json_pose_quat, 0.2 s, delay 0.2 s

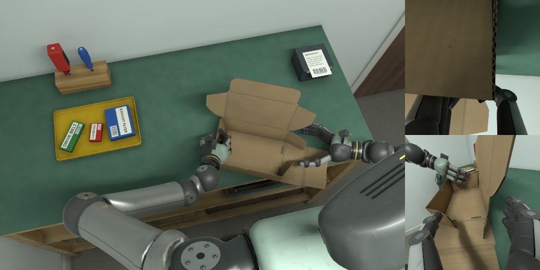R 422 -191 898, 41 88 -24, 89 -45 -10, 118, tips 0 -69 145, 23 67 147, 0 67 147, -23 67 146. L 518 84 889, 75 -35 -57, 40 92 -3, 7, tips 0 14 145, 23 -16 145, 0 -11 147, -23 -6 146. Base. Camera 48 245 2004, 40 -9 -91, -22 -98 0
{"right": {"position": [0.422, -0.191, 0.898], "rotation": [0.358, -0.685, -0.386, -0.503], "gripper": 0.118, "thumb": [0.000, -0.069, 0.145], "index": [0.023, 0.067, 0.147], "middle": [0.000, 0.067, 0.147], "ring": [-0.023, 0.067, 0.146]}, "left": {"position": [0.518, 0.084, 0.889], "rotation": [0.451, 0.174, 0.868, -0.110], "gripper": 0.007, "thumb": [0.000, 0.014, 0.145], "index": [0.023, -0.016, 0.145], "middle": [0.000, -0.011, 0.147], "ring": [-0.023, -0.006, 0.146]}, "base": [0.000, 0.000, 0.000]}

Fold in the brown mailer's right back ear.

{"right": {"position": [0.414, -0.196, 0.866], "rotation": [0.296, -0.707, -0.440, -0.467], "gripper": 0.119, "middle": [0.000, 0.068, 0.147], "ring": [-0.023, 0.068, 0.146]}, "left": {"position": [0.518, 0.085, 0.884], "rotation": [0.447, 0.174, 0.870, -0.108], "gripper": 0.000, "thumb": [0.000, 0.005, 0.141], "middle": [0.000, -0.005, 0.145], "ring": [-0.023, -0.003, 0.145]}}
